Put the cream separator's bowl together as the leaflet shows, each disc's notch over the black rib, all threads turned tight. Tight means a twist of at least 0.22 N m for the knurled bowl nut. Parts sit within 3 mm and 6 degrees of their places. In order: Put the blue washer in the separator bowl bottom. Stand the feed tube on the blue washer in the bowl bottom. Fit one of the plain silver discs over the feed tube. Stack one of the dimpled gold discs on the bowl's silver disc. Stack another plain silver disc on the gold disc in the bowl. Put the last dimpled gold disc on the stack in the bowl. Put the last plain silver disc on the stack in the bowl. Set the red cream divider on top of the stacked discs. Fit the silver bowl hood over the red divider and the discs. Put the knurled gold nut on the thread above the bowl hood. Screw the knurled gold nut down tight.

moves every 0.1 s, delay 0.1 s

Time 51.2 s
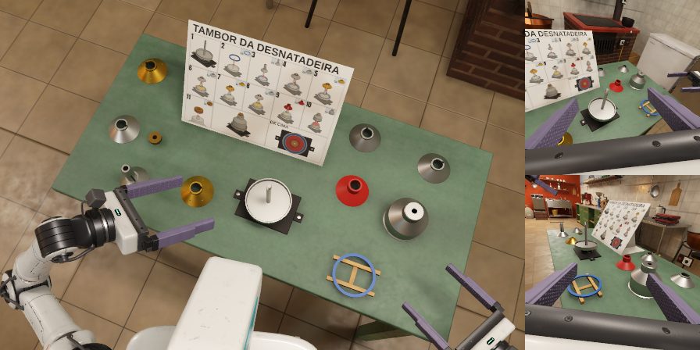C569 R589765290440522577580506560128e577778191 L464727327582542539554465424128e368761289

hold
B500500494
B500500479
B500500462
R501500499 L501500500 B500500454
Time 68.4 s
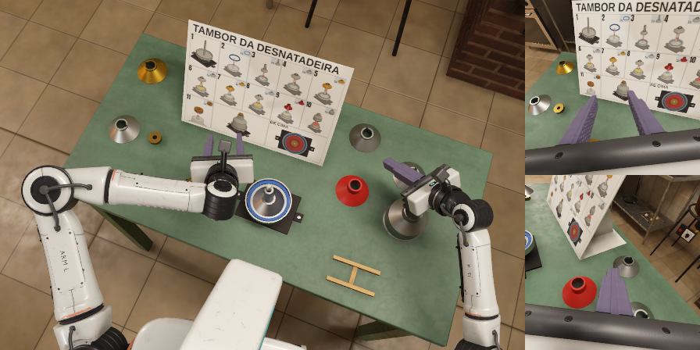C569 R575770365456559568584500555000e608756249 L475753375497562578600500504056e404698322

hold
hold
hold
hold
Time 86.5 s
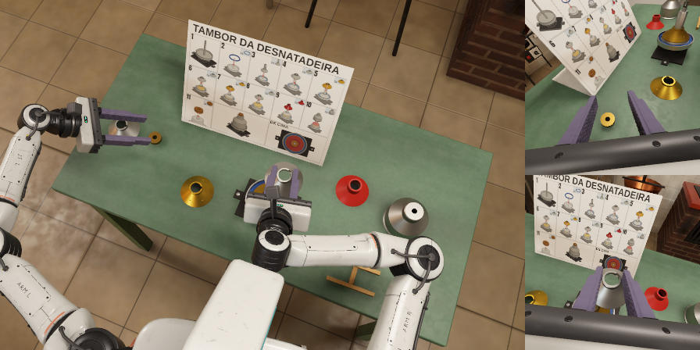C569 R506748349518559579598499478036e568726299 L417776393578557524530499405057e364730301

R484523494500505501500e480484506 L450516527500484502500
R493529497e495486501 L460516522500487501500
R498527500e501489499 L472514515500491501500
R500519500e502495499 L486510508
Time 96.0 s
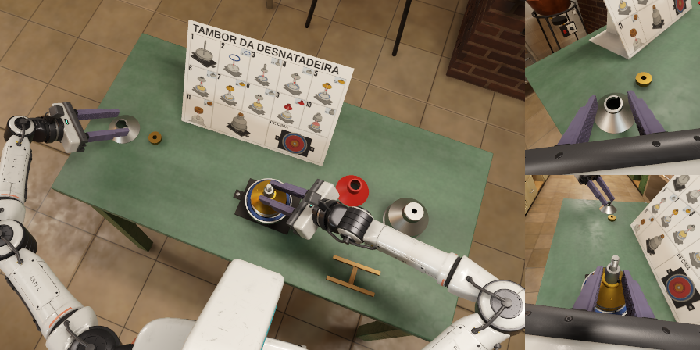C569 R501773347434558547558500582035e602710272 L401791404571559540549500413057e369736306

hold
R499500500500500500520 L500500500500500500460
L500500500500500500460
R500500500 L500500500500500500460
hold
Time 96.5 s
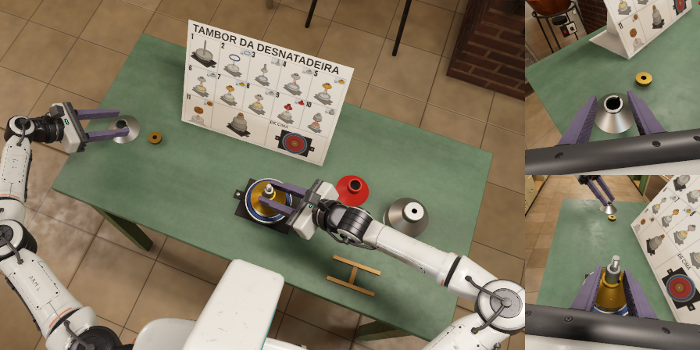C569 R500773347434558547558500582056e602710272 L401791404571559540549500413042e368736306

L500500500500500500460
L500500500500500500490
L500500500500500500490
L500500500500500500490
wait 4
R502493499 L500494500
R505485496 L500485500
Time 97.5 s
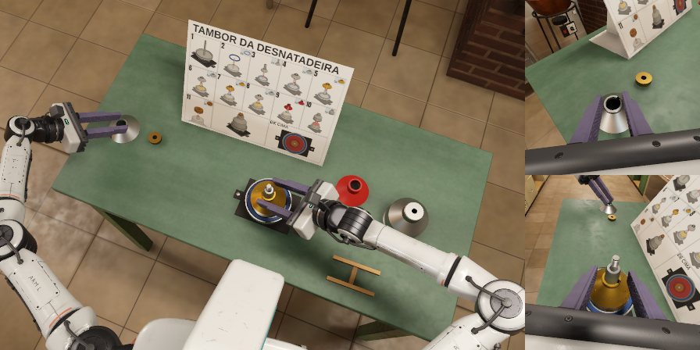C569 R501772347434558547558501582055e602710271 L401791404571559540549500413036e368736305

R515480489 L500470500
R526479484501501500500 L501459499
R537486484500507500500 L500453499
R546495488499514499514 L502452499
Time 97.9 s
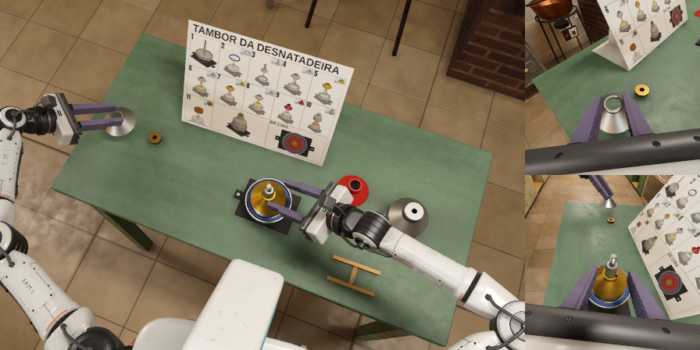C569 R511764341436558550562500579055e610709259 L401775404570559540549500413036e366729303

R553501493498522499500 L509453495500498500500
R559502497498528499500 L518454490501496500500
R562501499499531499500e511511463 L528459485501493500500e480485473
R562500499499532499500e508510468 L538465480500490499500
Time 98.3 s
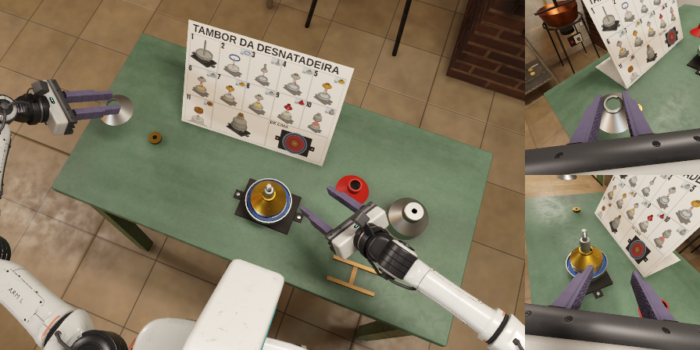C569 R536764339460560569587500550070e617713240 L408755400567559545555501416036e359722296

R565502498498533499500e506510473 L546474475500489499500
R569504497497534499500e504509479 L551484472500488499500
R572507496497536499500e502506488 L554492471499488499500
R572510494498537500500e501505494 L554498470499487499500
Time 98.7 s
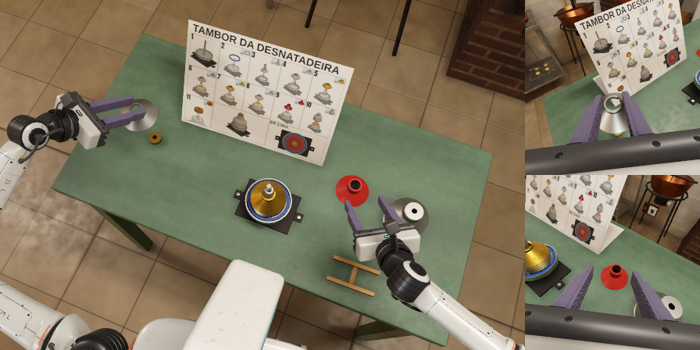C569 R566765337498562578600500502070e618717231 L429747389558559556569501428036e354721286

R566511494498533500500 L554500470499487499500
R556512494498528500500 L554501470499487499500
R538510495498520499500 L553501471499487500500
R519507498499510499500 L552500472500487500500
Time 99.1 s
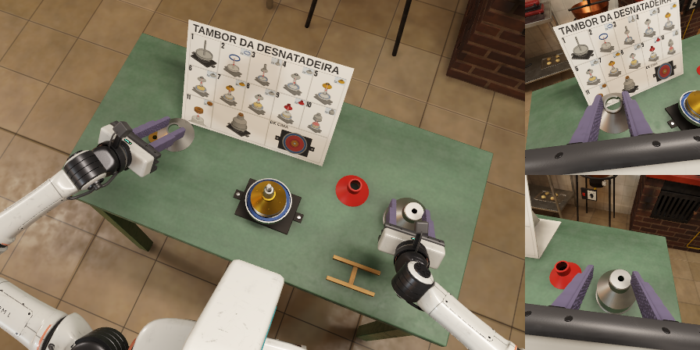C569 R589770335529564571592501461069e619718231 L452748376546559566582500443036e358718292

R507504499 L551499471500487499500e536480543
L551500471500486499500e549477549
L552500471500486499500e563475551
L552500471499487499500
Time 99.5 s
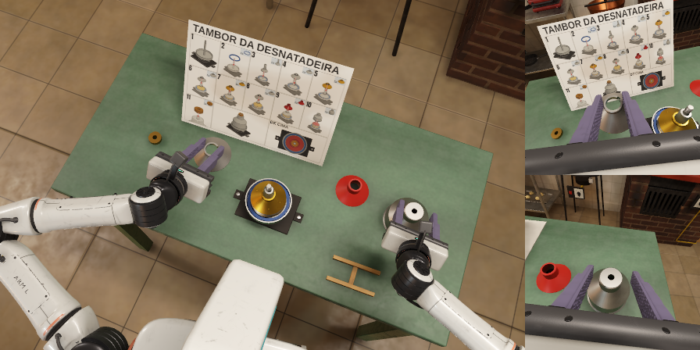C569 R591771334532564570591500459069e619718231 L474747363532558575592500461036e378709313

L551500470499487500500
L551501470500486500500
L546505473500488500500e585487516
L535513479500491500500e566496507
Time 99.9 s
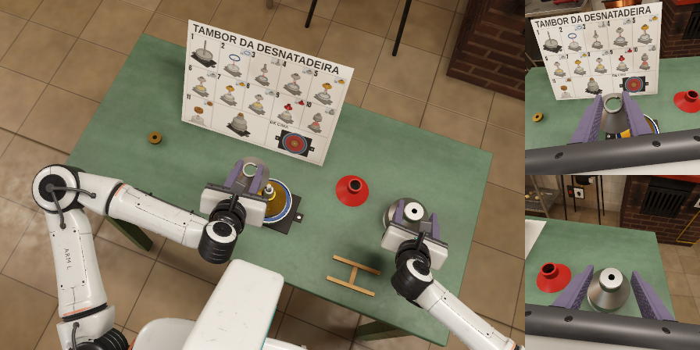C569 R591771334532564570591500459069e619718231 L496748351516559579598500479036e415701325

L521522486500495499500e543506503
L510530494
L503530499500500500500
L500522500
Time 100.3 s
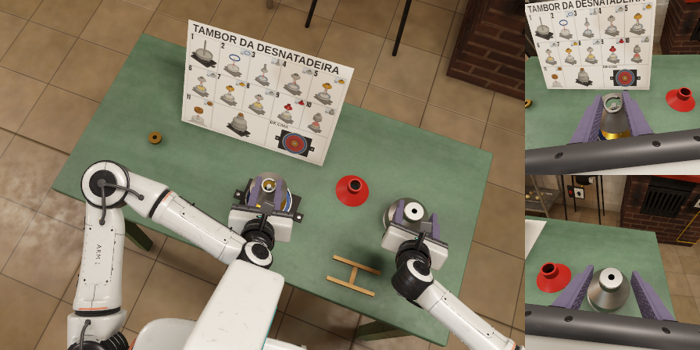C569 R591771334532564570591500459069e619718231 L502759347513558580599500484036e428706327

L500512499
L500505499
hold
hold
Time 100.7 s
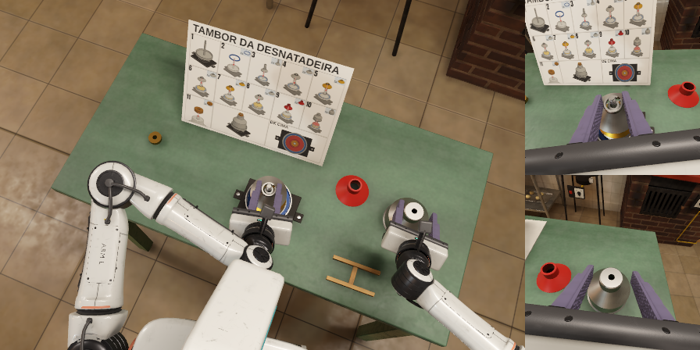C569 R591771334531564570591500459069e619718231 L502763347513558580599500484036e428707328

L500502501
L500506502499499500500
L500511501
L501513500
L501513500
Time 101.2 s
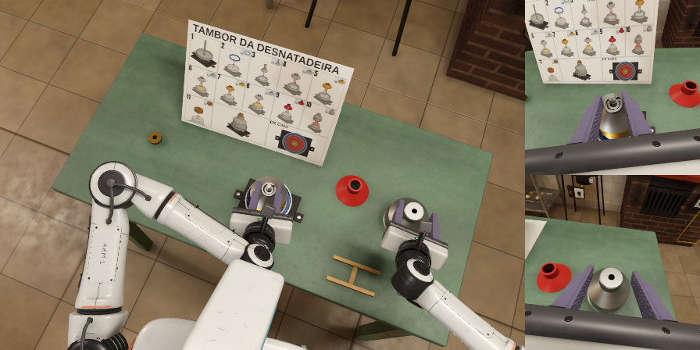C569 R591771334531564570591500459069e619718231 L502766348512559580599500485036e429710328

L500512500
L500509500
L500506499500500500520
hold
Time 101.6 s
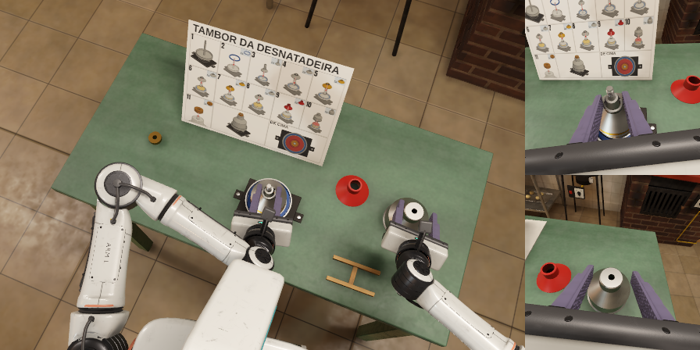C569 R591771334531564570591500459069e619718231 L502770348512559580599500485036e430712328

hold
L500500500
hold
hold
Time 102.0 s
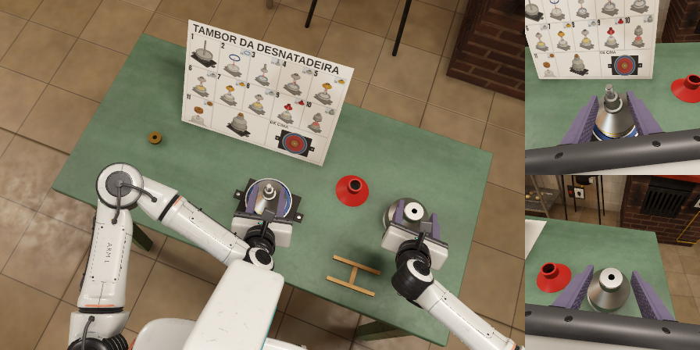C569 R591771334531564570591500459069e619718231 L502771348512559580599500485056e430712328

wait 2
L499493498
L499485494e500488498
L498480483e506474494
L499479474500501500500e512464489
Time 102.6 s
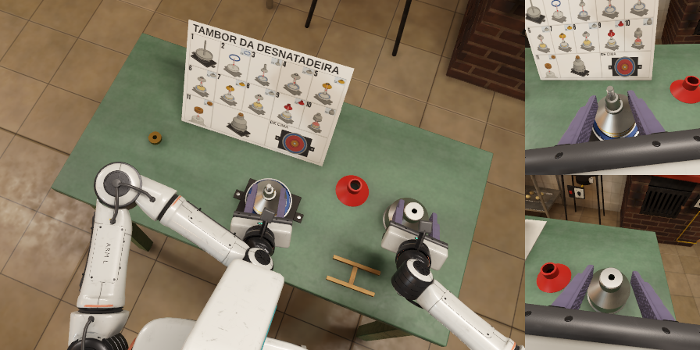C569 R591771335531564570591500459069e619718231 L501767346512559580599500485056e431707327

L510486477500505500500e513469489
L524495489500510500500e509485494
L542500506500517500500e502498499
L556501518500523500500e497505502
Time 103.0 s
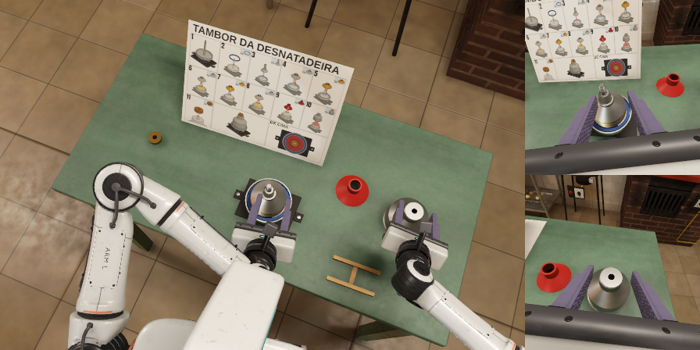C569 R591771334531564570591500459069e619718231 L508762338521559578597500474056e434699324

L562503524500525500500e496510504
L564507524500526500500e499514505
L565517524500527500500e504522506
L563528523500527499500e510530506
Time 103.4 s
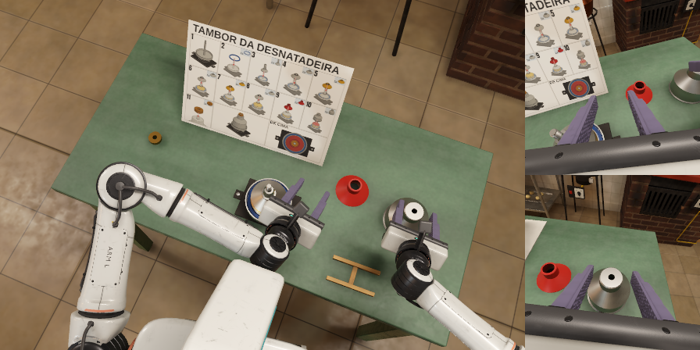C569 R591771334532564570591500459069e619718231 L535764348547559565581500441056e436704326

L553536519500523499500e513535505
L541537515501518499500
L524529509501511499500
L510519504500505499500
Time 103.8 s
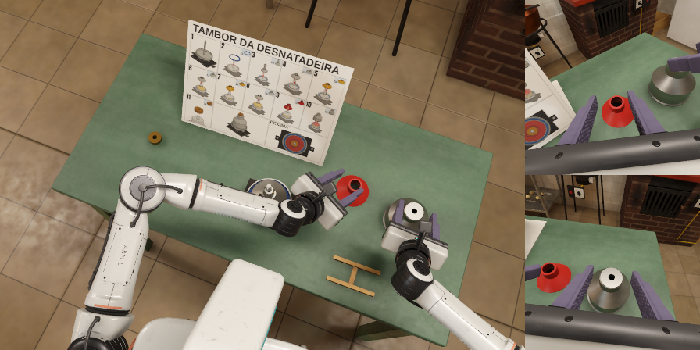C569 R591771334531564570591500459069e619718231 L556779356564559549560500420056e442717327

L502510501
hold
L500501500
hold
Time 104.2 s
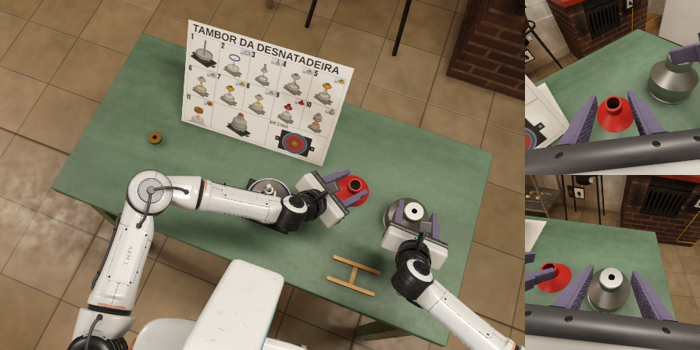C569 R591771334531564570591500459069e619718231 L557782356566559547558500419056e442719327

L501501500
L503505502
L505509504
L506514505
L506517504
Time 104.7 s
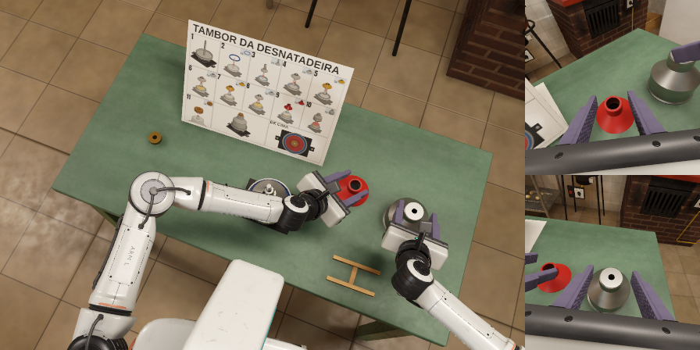C569 R591771334531564570591500459069e619718231 L559785357566559547558500419056e444722327

L504514503
L501508501500500500460
L500504500500500500460
L500501500500500500460
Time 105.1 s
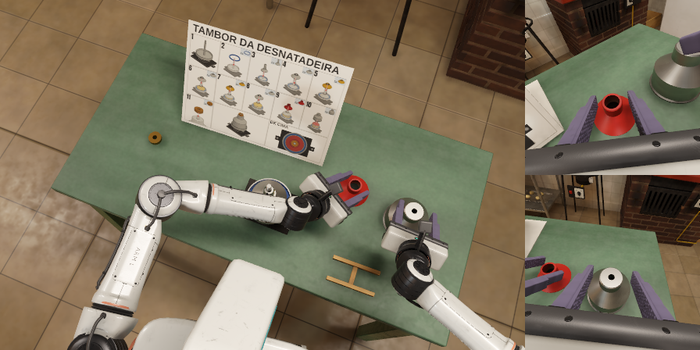C569 R591771334531564570591500459069e619718231 L560790358566559547558500419056e445726327

L500500500500500500460
L500500500500500500490e501497500
L500500500500500500490e501497500
L500499500500500500490e501498500
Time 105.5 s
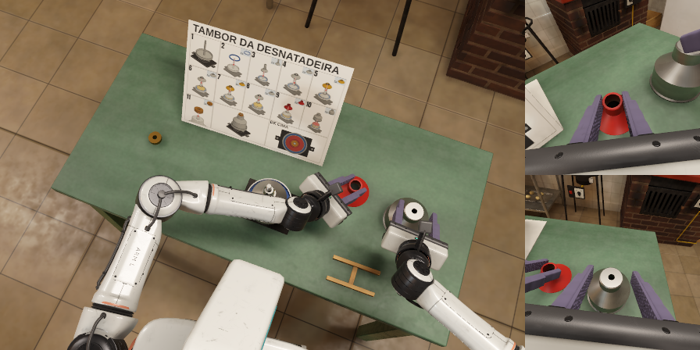C569 R591771334531564570591500459069e619718231 L560790358566559547558500419036e445725327

L500494500e500496500
L500487500e500490500
L499476500e498481500
L496467499
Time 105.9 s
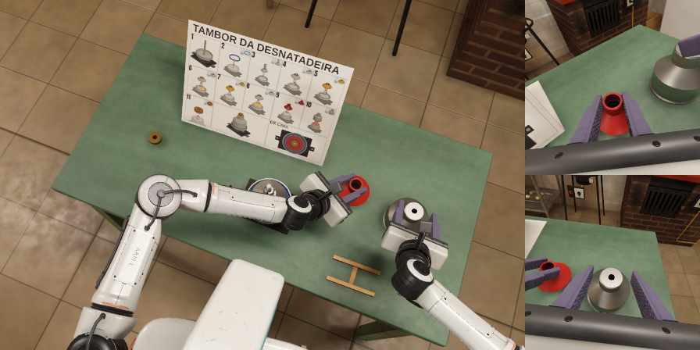C569 R591771334531564570591500459069e619718231 L560786358566559547558500419036e445721327

L486460497
L475457495
L462456493e459465500
L451456491e451463496
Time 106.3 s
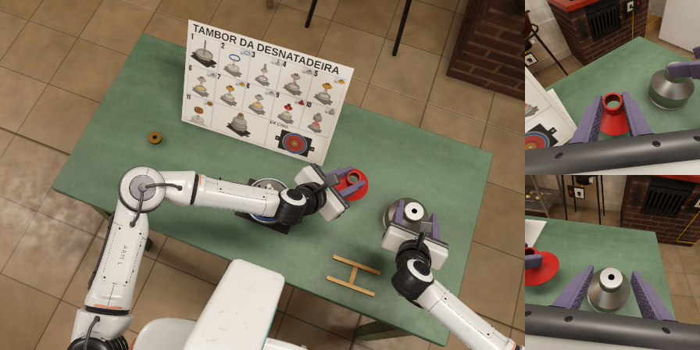C569 R591771335531564570591500459069e619718231 L552769356566559547558500419036e433708327

L445457490e443467492
L444459489e442471487
L444468489e442478483
L445477489e443487481
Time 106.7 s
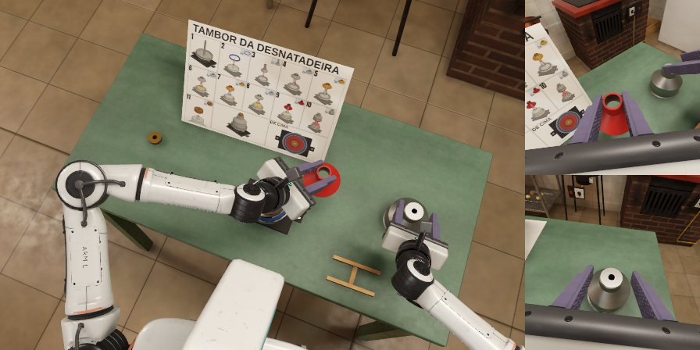C569 R591771335531564570591500459069e619718231 L529751352566558547558500419036e408695322

L447489490e446498481
L452500491e452504481
L464513494
L477522496
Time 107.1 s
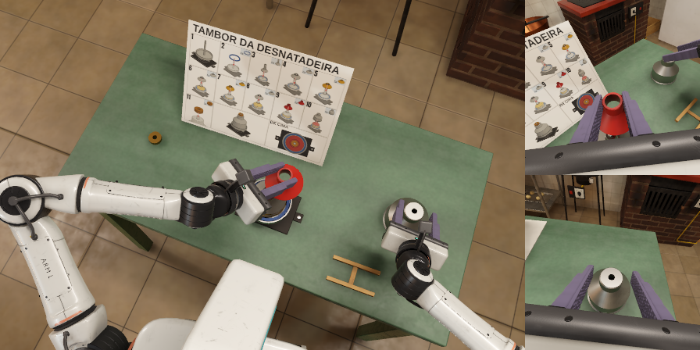C569 R591771334531564570591500459069e619718231 L508747348566558547558500419036e388697315

L489528498
L497529500
L500522500e502512506
L500514500e502506503
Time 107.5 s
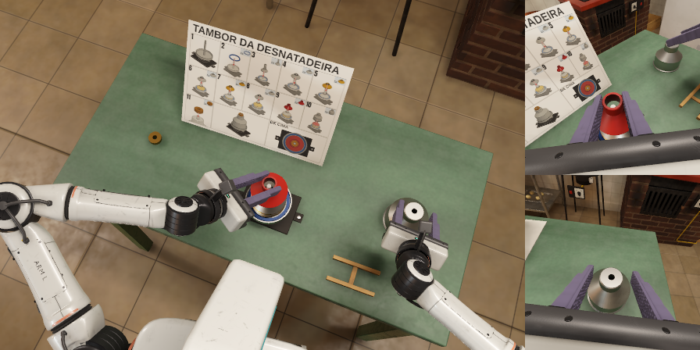C569 R591771334531564570591500459069e619718231 L503759347566559547558500419036e386704317

hold
L500502500
hold
L500500500
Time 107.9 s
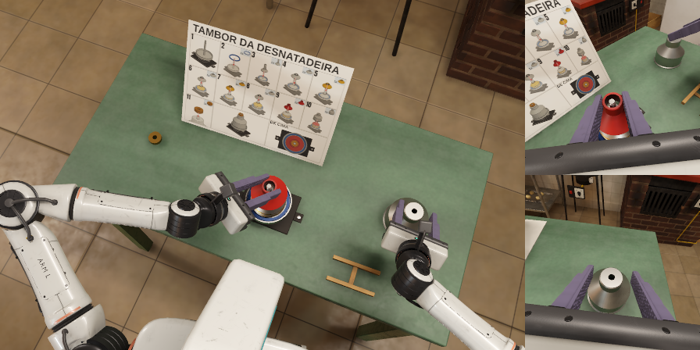C569 R591771334531564570591500459069e619718231 L503761347566559547558500419036e386705317

hold
L500503500
R500501501 L499505500
R501505503 L499508501
R502510505 L500511501
R503515507 L500512500
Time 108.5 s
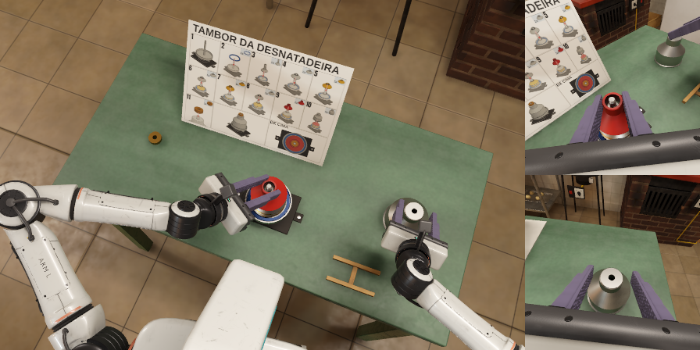C569 R591772335531564570591500459069e618719232 L503764347566559547558500419036e386707318

R503516507499501500500 L500510500
R501513504 L500507500
R501508502 L500504500
R500504500
